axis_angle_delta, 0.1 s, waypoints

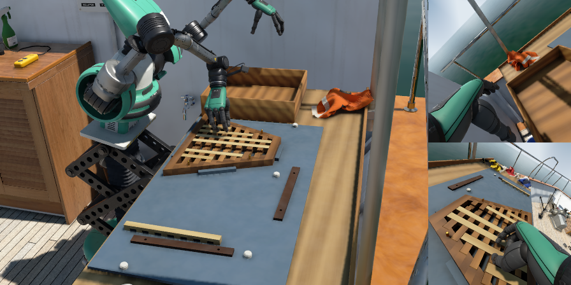R 437 -42 912, 20 1 -98, 2 -100 -1, 7, tips 15 30 124, 21 68 126, 6 34 76, -13 69 122, -19 33 63. L 462 474 1101, 0 0 -100, -100 0 0, 96, tips 15 12 123, 21 -106 124, 4 -106 125, -12 -107 122, -28 -104 102. Base. Camera 923 -1483 1677, -31 82 -48, 95 32 -6

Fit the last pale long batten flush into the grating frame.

right position: 0.2 -4.7 1.5; rotation: 0.47 0.70 -0.54 0.1; thumb: 0.0 -0.1 0.0; index: 0.0 0.0 0.0; middle: 0.0 0.0 0.1; ring: 0.0 0.0 0.0; little: 0.0 0.0 0.0
left position: 0.0 -0.1 0.0; rotation: 0.64 -0.69 -0.34 0.2
base: 0.0 0.0 0.0
